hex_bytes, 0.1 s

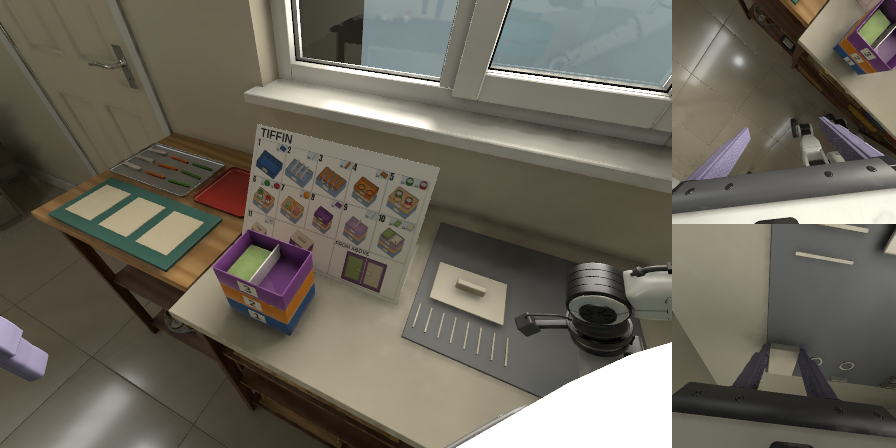R 443 557 161, 43 88 -21, 44 0 90, 53. L -348 288 83, 0 100 0, 91 0 41, 128. Base. Head -24 44. Camera 583, 0 70 72, 100 0 0

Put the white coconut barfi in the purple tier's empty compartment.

80080180080B7FA7FA9B5800800800800800800000800800800800800
